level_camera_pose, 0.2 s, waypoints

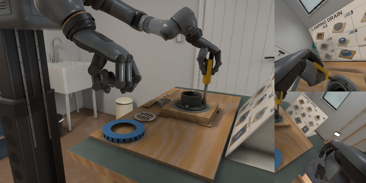R -48 114 390, 1 100 0, 96 -1 -27, 9, tips 17 29 107, 25 64 109, 6 44 75, -13 40 67. L 280 126 744, 1 100 0, -100 1 -10, 18, tips 18 -30 123, 25 -63 124, 6 -67 124, -13 -41 63. Base. Camera 319, 0 27 96, 100 0 0
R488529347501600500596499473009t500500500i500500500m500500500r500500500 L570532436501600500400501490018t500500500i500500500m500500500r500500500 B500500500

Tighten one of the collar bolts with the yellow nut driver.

R488529347500600500596499473009 L570532436501600499408501538003t502472488i499514496m500518493r500500497
